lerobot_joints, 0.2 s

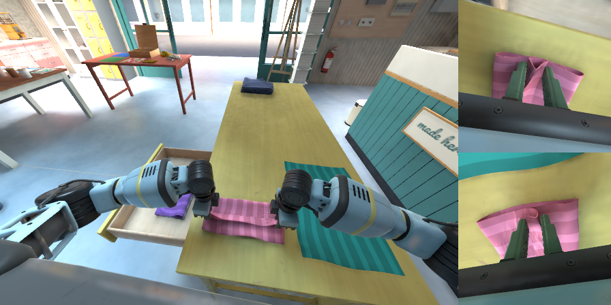R joints 80 33 -79 109 64 -92 -19, 422 -126 825, -1 0 -100, -100 -2 1, 19. L joints 77 33 -75 110 62 -94 -17, 417 128 826, -1 0 -100, 100 3 -1, 24. Torso joints 449. Base. Head 9 43. Camera 171 12 1368, 72 11 -68, 15 -99 0
{"right_j1.pos": 80.4, "right_j2.pos": 33.4, "right_j3.pos": -78.9, "right_j4.pos": 108.6, "right_j5.pos": 64.0, "right_j6.pos": -91.7, "right_j7.pos": -19.0, "right_grip.pos": 18, "left_j1.pos": 76.9, "left_j2.pos": 33.4, "left_j3.pos": -74.9, "left_j4.pos": 109.7, "left_j5.pos": 62.1, "left_j6.pos": -94.4, "left_j7.pos": -17.1, "left_grip.pos": 22, "t1.pos": 448.5, "forward.pos": 0.0, "left.pos": 0.0, "turn_left.pos": 0.0, "pan.pos": 8.5, "tilt.pos": 42.9}

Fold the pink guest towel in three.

{"right_j1.pos": 80.9, "right_j2.pos": 32.8, "right_j3.pos": -78.3, "right_j4.pos": 107.2, "right_j5.pos": 66.5, "right_j6.pos": -92.6, "right_j7.pos": -19.9, "right_grip.pos": 46, "left_j1.pos": 77.5, "left_j2.pos": 32.5, "left_j3.pos": -74.3, "left_j4.pos": 108.1, "left_j5.pos": 64.4, "left_j6.pos": -95.6, "left_j7.pos": -17.8, "left_grip.pos": 45, "t1.pos": 448.6, "forward.pos": 0.2, "left.pos": 0.0, "turn_left.pos": 0.0, "pan.pos": 8.5, "tilt.pos": 42.9}
